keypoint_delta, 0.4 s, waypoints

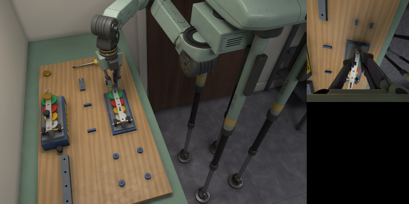R -153 692 726, 0 100 0, 89 0 46, 14. Base. Camera 791, 0 74 67, 100 -1 0

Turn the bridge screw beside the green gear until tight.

R501500502527501482475501518 B500500500
